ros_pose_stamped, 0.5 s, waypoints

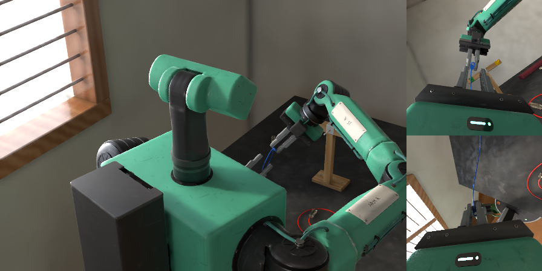R 545 232 217, -42 51 -75, 29 -71 -64, 11. L 492 233 185, 80 -19 56, 29 -71 -65, 28. Camera -618 -833 1200, 55 65 -52, 75 -66 -4
right_pose: {position: {x: 0.5449, y: 0.2320, z: 0.2175}, orientation: {x: -0.912, y: -0.213, z: 0.156, w: 0.314}}
right_gripper: {position: 0.0109}
left_pose: {position: {x: 0.4920, y: 0.2333, z: 0.1854}, orientation: {x: -0.394, y: 0.251, z: -0.835, w: 0.290}}
left_gripper: {position: 0.0280}

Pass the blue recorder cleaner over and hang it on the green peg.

right_pose: {position: {x: 0.5451, y: 0.2318, z: 0.2166}, orientation: {x: -0.912, y: -0.213, z: 0.156, w: 0.314}}
right_gripper: {position: 0.0003}
left_pose: {position: {x: 0.4911, y: 0.2329, z: 0.1845}, orientation: {x: -0.394, y: 0.253, z: -0.835, w: 0.290}}
left_gripper: {position: 0.0250}
